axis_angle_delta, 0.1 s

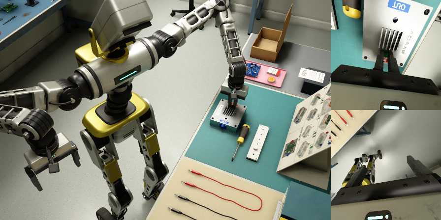R 308 -396 1198, 0 0 -100, 0 -100 0, 110. L 274 428 904, 0 1 -100, -92 -39 0, 12. Base. Camera 936 -515 2005, -54 45 -71, 65 76 -2

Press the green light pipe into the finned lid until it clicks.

right position: 0.2 0.2 0.1; rotation: -0.76 0.65 0.01 0.2
left position: 0.1 0.1 -0.1; rotation: -0.77 0.42 0.48 0.2; gripper: 0.0
base: 0.0 0.0 0.0
